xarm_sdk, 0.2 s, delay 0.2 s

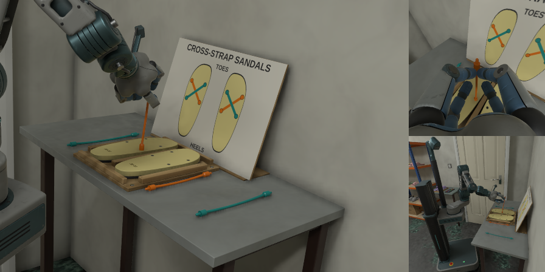R 571 -108 194, 88 5 -48, -30 -72 -62, 21, tips 0 -14 157, 13 0 158, 0 27 158, -26 0 158. Base. Camera -614 -606 490, 92 26 -30, 30 -95 10
arm.set_servo_cartesian([570.7, -107.9, 194.2, -127.5, -38.2, -61.4])
arm.set_gripper_position(114)
arm.move_thumb(0.0, -13.9, 157.4)
arm.move_index(13.3, 0.0, 157.7)
arm.move_middle(0.0, 26.5, 157.8)
arm.move_ring(-26.3, 0.0, 157.6)
base.move(0.0, 0.0, 0.0)

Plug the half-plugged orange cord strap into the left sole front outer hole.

arm.set_servo_cartesian([629.4, -96.7, 173.0, -129.1, -37.7, -55.3])
arm.set_gripper_position(113)
arm.move_index(13.4, 0.0, 157.6)
arm.move_middle(0.0, 26.6, 157.8)
arm.move_ring(-26.4, 0.0, 157.6)
